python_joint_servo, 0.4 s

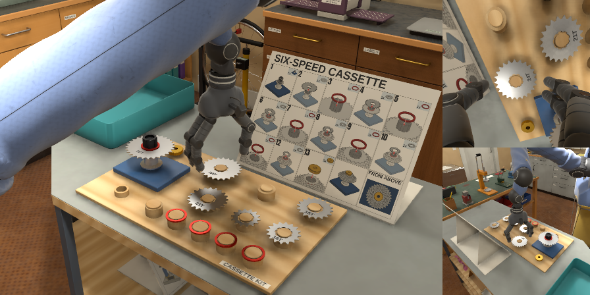R joints -39 131 26 102 -63 26 -2, 727 -523 75, -1 1 -100, -69 73 1, 108, tips 0 -66 176, 15 64 178, -15 65 178. Torso joints 574. Base. Camera -315 -760 691, 85 19 -49, 23 -97 1
arm.servo_j([-0.688, 2.287, 0.446, 1.781, -1.093, 0.449, -0.040])
arm.gripper.move(0.108)
arm.move_thumb(0.000, -0.066, 0.176)
arm.move_index(0.015, 0.064, 0.178)
arm.move_middle(-0.015, 0.065, 0.178)
torso.move(0.574)
base.move(0.000, 0.000, 0.000)

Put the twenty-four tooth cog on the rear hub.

arm.servo_j([-0.695, 2.288, 0.444, 1.787, -1.087, 0.432, -0.034])
